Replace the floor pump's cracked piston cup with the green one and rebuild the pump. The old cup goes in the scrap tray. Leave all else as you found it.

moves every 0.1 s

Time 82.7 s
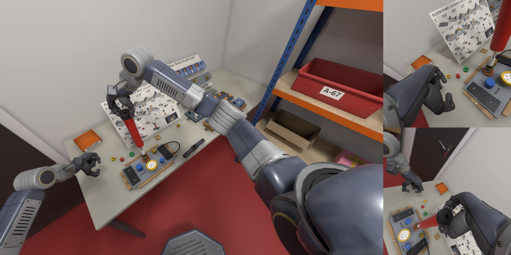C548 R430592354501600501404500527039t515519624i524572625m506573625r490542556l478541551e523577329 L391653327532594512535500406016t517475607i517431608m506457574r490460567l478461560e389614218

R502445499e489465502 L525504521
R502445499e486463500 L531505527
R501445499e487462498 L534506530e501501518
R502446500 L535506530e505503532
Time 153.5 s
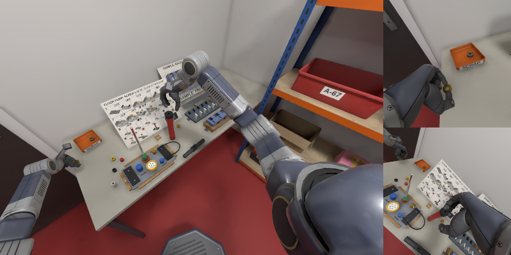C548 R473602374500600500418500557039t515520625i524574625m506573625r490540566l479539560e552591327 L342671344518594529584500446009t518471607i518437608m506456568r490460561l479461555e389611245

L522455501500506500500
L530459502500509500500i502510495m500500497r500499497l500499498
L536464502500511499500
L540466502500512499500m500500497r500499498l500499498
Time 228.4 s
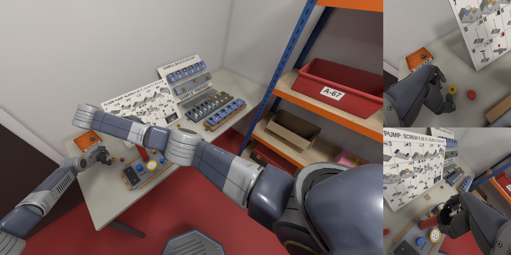C548 R430627354500600500559500581039t514519624i525572625m506573626r490543556l478542551e489583307 L380681354529594518554500416020t517478606i517429607m507457574r490460566l479461560e385605249

hold
hold
hold
Rt506536488i497482495
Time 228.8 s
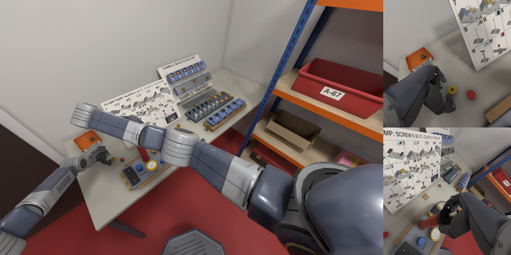C548 R430627354500600500561500579039t515519624i525572625m506573626r490543556l478542551e488582306 L380681354529594518554500416020t517478606i517429607m507457574r490460566l479461560e385605249

Rt503521496i498490498m500489497
Rt500502500i500499500m500499500
R502499499501498500500t499499500i500501500m500501500
R501500499501495500500t500498500i500503500m500503500
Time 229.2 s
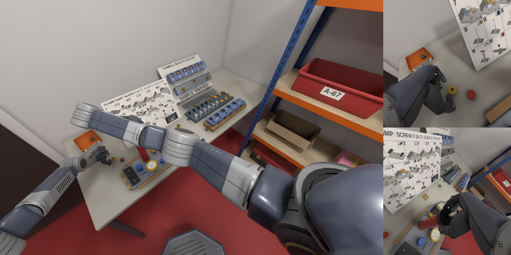C548 R430627354500600500561500579041t515517625i525573625m506574626r490543556l478542551e488583307 L380681354529594518554500416020t517478606i517429607m507457574r490460566l479461560e385605249

R501500499500487500500t500497500i500503500m500503500
R502499499500474500500t500495500i500506500m500505500r500499502l500499501e526517518
R503499499500465500500t500497500r500498504l500499503
R503500499499458500500t500499500i499502500m500502499r500496505l500499504
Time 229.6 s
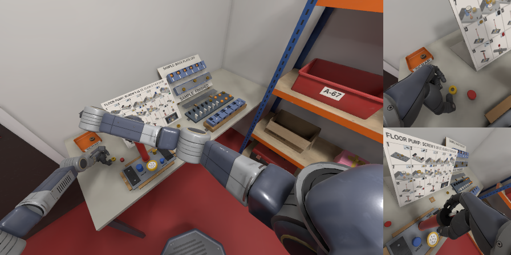C548 R430627354500600501529499596051t515513625i525579625m506579626r490542557l478541552e499590313 L380681354529594518554500416020t517478606i517429607m507457574r490460566l479461560e385605249

R501500499499454500500t500501500r500498506l501498506
R501499498500452500500t500502500m501499500e542514516
R501499498500451500500l500500503
R501499499500451500500r500500502l500500502
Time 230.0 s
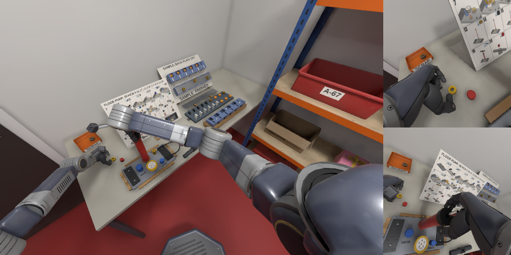C548 R430627354501600501458500591050t515514625i524579625m506579626r490540563l478540558e517597320 L380681354529594518554500416020t517478606i517429607m507457574r490460566l479461560e385605249

R501499499499452500500r500500502
R501499500499453501500r500500502l501499502e521498508
R501499500499453501500r500500502
R502499500499454500500
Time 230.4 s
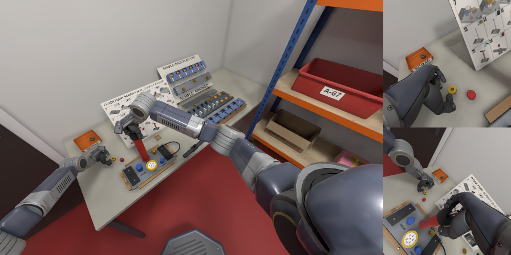C548 R430627353501600501409501540049t515515625i524579625m507579626r490540565l479539560e526597323 L379681354529594518554500416020t517478606i517429607m507457574r490460566l479461560e385605249

R501498500499454500500
R501499500499454501500
R501499499500455501500
R501498498500466501500
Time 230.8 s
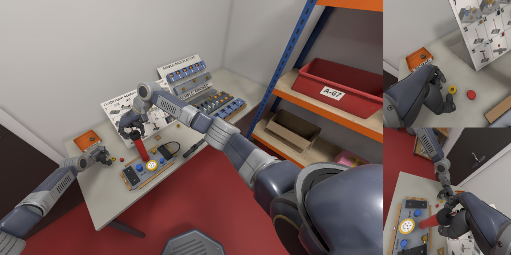C548 R430627354501600500404501473049t515515625i524579625m507579626r490540566l479539560e518590324 L379681354529594518554500416020t517478606i517429607m507457574r490460566l479461560e385605248

R501498498500483501500
hold
hold
hold
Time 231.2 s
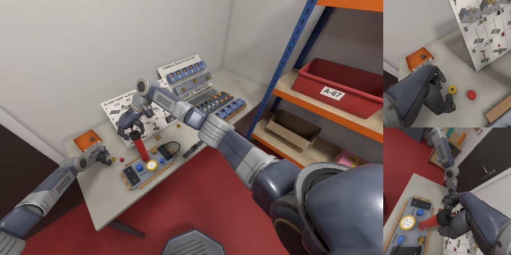C548 R430627353500600500409500459049t515515625i524579625m507579626r490540566l479539560e515587324 L380681354529594518554500416020t517478606i517429607m507457574r490460566l479461560e385605248

hold
Rt500504500i500496500m500495500
R501499499500501500500t500505500i500495500m500494500
Ri500495500m500494500
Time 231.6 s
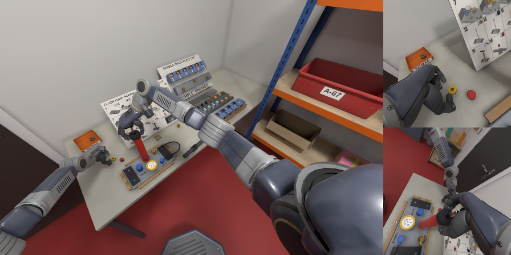C548 R430627353500600500409500459044t515516625i524576625m507575626r490540566l479539560e515587324 L380681354529594518554500416020t517478606i517429607m507457574r490460566l479461560e385605248

R502499499500502500500t500499500i500495500m500494500
R502499499500505500500t500499500i500498500m500499499
R502499499500509500500t501512498i499496499m499494498r500500499l500500499
R502500500500515500500t502525495i499492498m499490496r500500497l500500497
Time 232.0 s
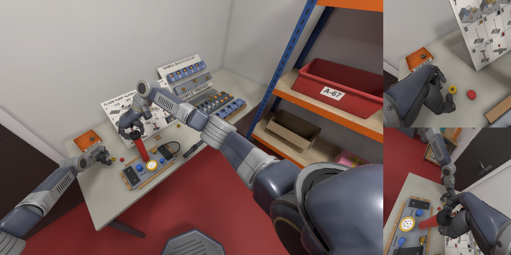C548 R430627353500600500406501466042t514516625i524573625m507574626r490540566l479539560e517589324 L380681354529594518554500416020t517478606i517429607m507457574r490460566l479461560e385605248

R502499500500520500500t504533491i498487497m499485495l501500497
R501499499500522500500t503531492r500500497e515508501
R501499499500522500500i498485497m500483495r500500497l501501497
R501499499500522500500
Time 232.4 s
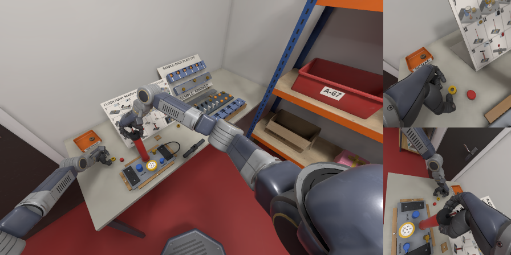C548 R430627353501600500400501502039t515519624i523573625m506573625r490540562l479540556e523593324 L379681354529594518554500416020t517478606i517429607m507457574r490460566l479461560e385605248

R501499499500523500500t503530491r500500497
R501499499500523500500r500500497l500500498
R501499499500522501500
R501499499500522500500r500501497l500500498
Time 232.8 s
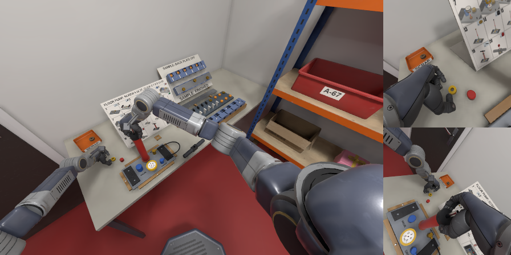C548 R430627353500600500406500535039t515519624i524573625m506573626r490540559l479540553e526596323 L379681354529594518554500416020t517478606i517429607m507457574r490460566l479461560e385605248

R501499499500523500500
R501500499501523500500
R501500499500522500500r499501499l500501499e494499499
R501499499500522500500
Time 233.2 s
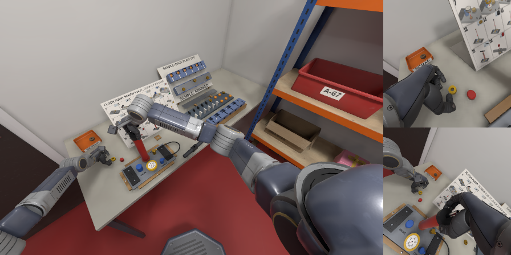C548 R430627354500600500424500565039t515519624i524573625m506573626r490541557l479541552e525597322 L379681354529594518554500416020t517478606i517429607m507457574r490460566l479461560e385605249

R501499499500523500500
R501500499500523500500t502530491r500502499l500501499
R501499499500522500500
R501499500500522500500
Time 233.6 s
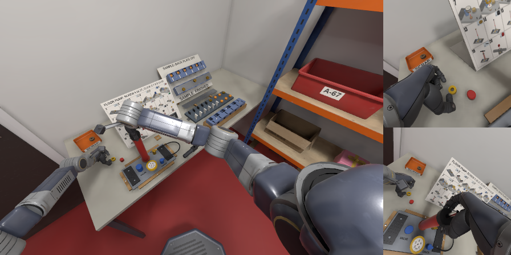C548 R430627354500600500450500587039t514519624i524572625m506573626r490543556l478542551e520597321 L380681354529594518554500416020t517478606i517429607m507457574r490460566l479461560e385605249

R501500500500522500500e483494497
R502500499500523499500
R502500499500522499500
R501499499500516500500
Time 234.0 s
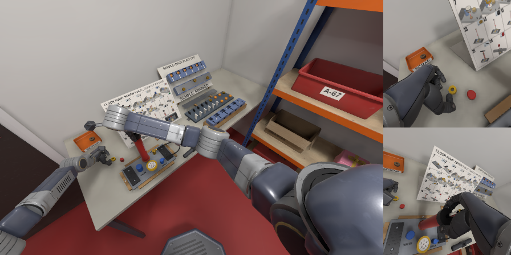C548 R430627354501600500481500598039t514519624i524572625m506573626r490543556l478542551e513595319 L380681354529594518554500416020t517478606i517429607m507457574r490460566l479461560e385605249

R502499499500510500500
R502499499500507500500
R502500499500507500500
R502500499500508500500
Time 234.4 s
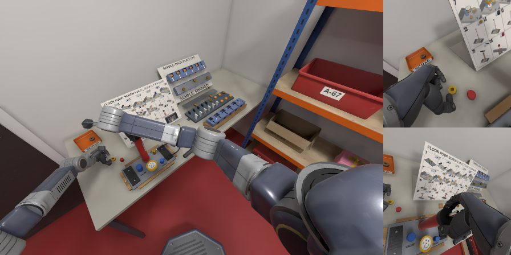C548 R430627354500600500493500600039t514519624i524572625m506573626r490543556l478542551e509594318 L380681354529594518554500416020t517478606i517429607m507457574r490460566l479461560e385605249

R502499499500508500500
R501499499500507500500t504530491
R502499499500507500500
R502499499500507500500
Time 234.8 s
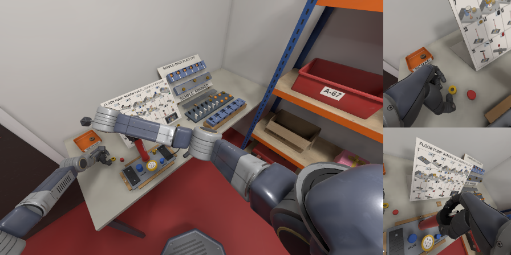C548 R430627354500600500502500600039t514519624i524572625m506573626r490543556l478542551e506593317 L380681354529594518554500416020t517478606i517429607m507457574r490460566l479461560e385605249

R501500499500508500500
R501500499500508500500
R501499499500508500500
R502500499500513500500
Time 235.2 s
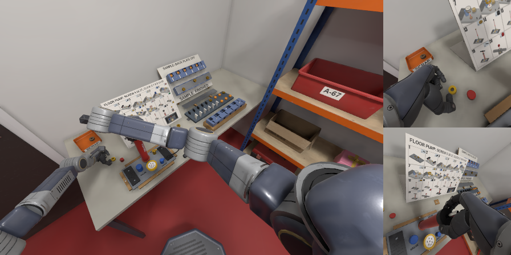C548 R430627354501600500514500599039t515519624i524572625m506573626r490543556l478542551e503591315 L380681354529594518554500416020t517478606i517429607m507457574r490460566l479461560e385605249

R502500499500519500500e481487493
R501500499500522500500
R502500499500523500500
R502500499500523500500
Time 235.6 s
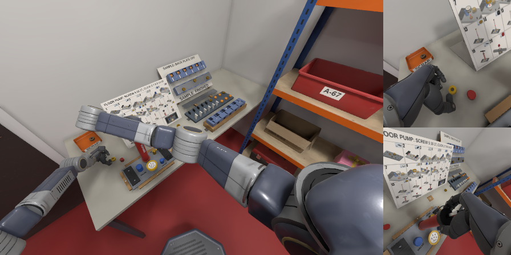C548 R430627354501600500548500588039t513519624i524572625m506573626r490543556l478542551e494586311 L380681354529594518554500416020t517478606i517429607m507457574r490460566l479461560e385605249

R502500499500521500500
R502499499500513500500
Rt507530492i498485496m499483494
hold
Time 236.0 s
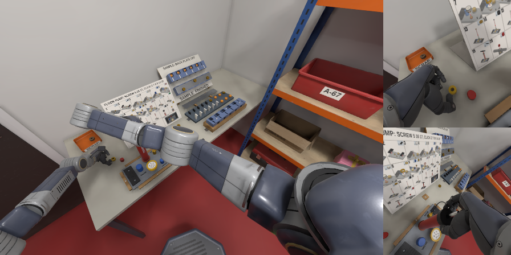C548 R430627354501600500561499579039t512519624i524572625m506573626r490543556l478542551e488581306 L380681354529594518554500416020t517478606i517429607m507457574r490460566l479461560e385605249

hold
Rt508531492
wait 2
R503499498
hold
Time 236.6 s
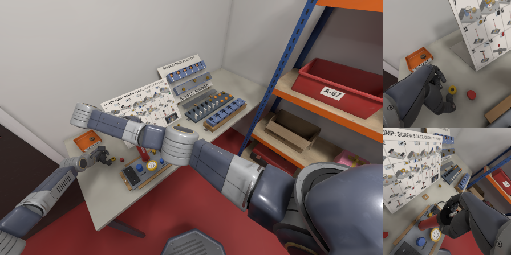C548 R430627354501600500561500579039t513519624i524572625m506573626r490543556l478542551e488581307 L380681354529594518554500416020t517478606i517429607m507457574r490460566l479461560e385605249

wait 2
Rt504516497i498493498m500491497
R502499498500500500500t500499500i500499500m500499500
R502499498500497500500t500498500i500501500m500501500
R502499499500492501500t500497500i500502500m500502500
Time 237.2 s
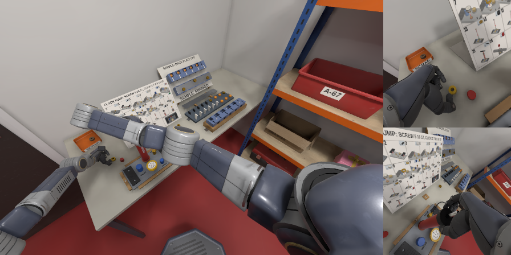C548 R430627354501600500559500581042t513517624i525573625m507574626r490543556l478542551e489582307 L380681354529594518554500416020t517478606i517429607m507457574r490460566l479461560e385605248

R502500499500480501500t500497500i500503500m500503500
R502500499500467500500t501496500i500505500m500505500r500499502l500499501
R502499499500460500500t501498500i499504500m500504499r500497503l501497503e538520521
R501499499500458500500t502500500m500502499r500498506l500499504
